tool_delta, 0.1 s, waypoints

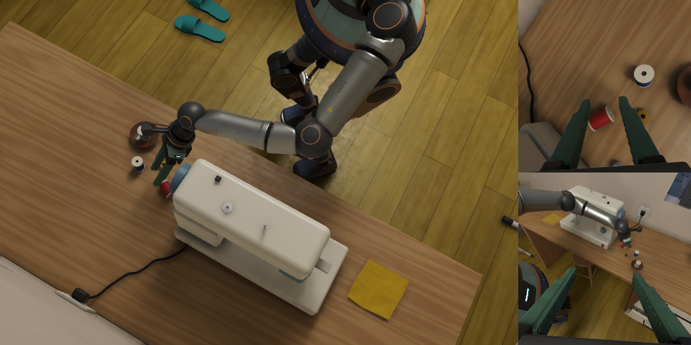R 12 862 918, -7 59 -80, -100 -3 6, 80. L -196 1259 452, -44 83 -34, -22 26 94, 40. Camera 2090, 5 94 34, 100 -6 0

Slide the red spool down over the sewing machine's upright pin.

R500500500 L497499500496490525500
